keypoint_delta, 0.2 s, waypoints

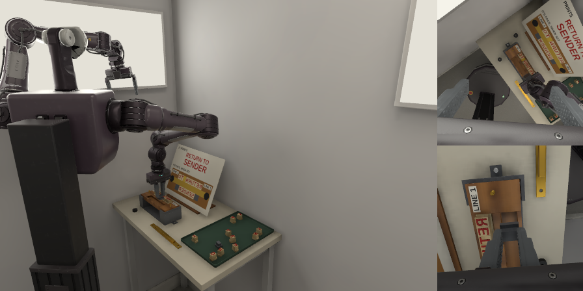R -294 609 1261, 0 100 0, -75 0 -66, 19. L -456 126 1364, 10 99 12, 99 -10 3, 110. Base. Camera 738, 0 28 96, 100 1 0

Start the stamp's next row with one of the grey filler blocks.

R500510500495501495506501504 L500500500
